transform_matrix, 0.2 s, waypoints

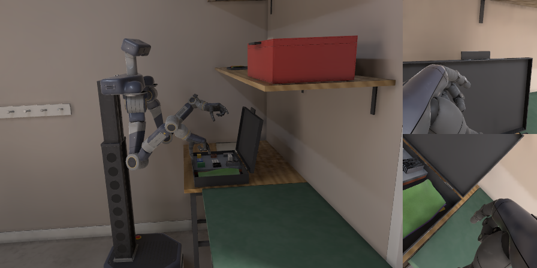R 410 -272 213, 16 5 -99, 94 30 17, 54, tips 15 -1 124, 15 94 125, 6 43 74, -10 40 66, -21 39 59. L 542 112 341, 33 -72 -62, -91 -7 -40, 60, tips 15 1 125, 18 -95 126, 5 -51 104, -11 -40 90, -20 -36 71. Base. Camera 423 -1831 721, 0 97 -25, 100 -1 -4
right matrix: -0.307 0.938 0.163 0.410 0.952 0.302 0.055 -0.272 0.002 0.172 -0.985 0.213; gripper: 0.054; thumb: 0.015 -0.001 0.124; index: 0.015 0.094 0.125; middle: 0.006 0.043 0.074; ring: -0.010 0.040 0.066; little: -0.021 0.039 0.059
left matrix: -0.246 -0.913 0.326 0.542 -0.693 -0.069 -0.717 0.112 0.678 -0.402 -0.616 0.341; gripper: 0.060; thumb: 0.015 0.001 0.125; index: 0.018 -0.095 0.126; middle: 0.005 -0.051 0.104; ring: -0.011 -0.040 0.090; little: -0.020 -0.036 0.071
base: 0.000 0.000 0.000

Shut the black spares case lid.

right matrix: -0.307 0.938 0.163 0.410 0.952 0.302 0.055 -0.272 0.002 0.172 -0.985 0.214; gripper: 0.055; middle: 0.006 0.043 0.073
left matrix: -0.236 -0.916 0.324 0.541 -0.703 -0.069 -0.708 0.112 0.671 -0.394 -0.628 0.340; gripper: 0.096; thumb: 0.015 0.011 0.123; index: 0.021 -0.106 0.124; middle: 0.004 -0.102 0.126; ring: -0.012 -0.100 0.123; little: -0.028 -0.095 0.106
